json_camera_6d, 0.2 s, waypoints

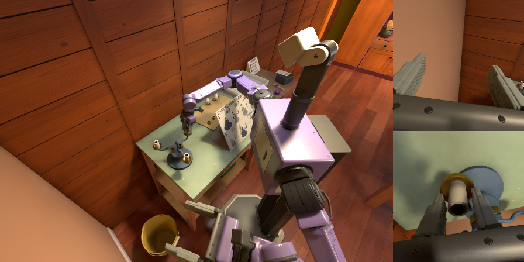R -60 -7 1163, -9 77 63, 65 53 -55, 40. L -34 220 422, -93 -18 32, 36 -59 72, 94. Base. Camera 1001, -4 -69 -72
{"right": {"position": [-0.060, -0.007, 1.163], "rotation": [0.756, -0.358, 0.548, 0.648, 0.529, -0.549], "gripper": 0.040}, "left": {"position": [-0.034, 0.220, 0.422], "rotation": [-0.057, -0.789, -0.612, 0.361, -0.587, 0.724], "gripper": 0.094}, "base": [0.000, 0.000, 0.000]}

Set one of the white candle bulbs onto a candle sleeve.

{"right": {"position": [-0.060, -0.011, 1.159], "rotation": [0.756, -0.357, 0.548, 0.647, 0.529, -0.548], "gripper": 0.047}, "left": {"position": [-0.034, 0.220, 0.422], "rotation": [-0.057, -0.789, -0.611, 0.361, -0.587, 0.724], "gripper": 0.094}, "base": [0.000, 0.000, 0.000]}
